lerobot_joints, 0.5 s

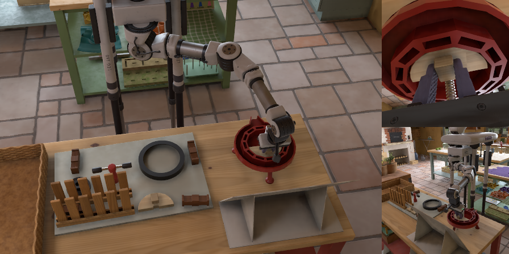R joints -68 96 104 57 81 101 12, 676 427 112, -34 0 -94, 1 -100 0, 25. Torso joints 676. Base. Camera 1698 -50 1439, -66 11 -74, 16 99 0
{"j1.pos": -67.5, "j2.pos": 96.0, "j3.pos": 103.9, "j4.pos": 56.9, "j5.pos": 81.3, "j6.pos": 101.0, "j7.pos": 12.0, "grip.pos": 23, "t1.pos": 676.5, "forward.pos": 0.0, "left.pos": 0.0, "turn_left.pos": 0.0}

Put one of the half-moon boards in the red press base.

{"j1.pos": -67.6, "j2.pos": 95.5, "j3.pos": 104.1, "j4.pos": 57.1, "j5.pos": 81.6, "j6.pos": 100.3, "j7.pos": 11.8, "grip.pos": 0, "t1.pos": 676.5, "forward.pos": -0.1, "left.pos": -0.1, "turn_left.pos": 0.0}
